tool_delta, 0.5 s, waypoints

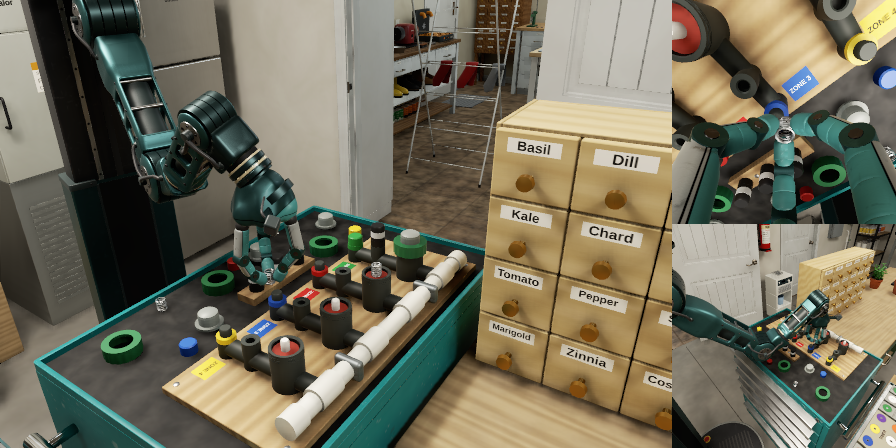R -117 413 718, -1 100 1, -96 -1 27, 12, tips 0 -14 152, 13 8 152, -12 7 152. Base. Camera 504, -2 42 91, 100 4 0

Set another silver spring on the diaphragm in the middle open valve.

R525393487501500501488t500512494i485492492m516491490 B500500500
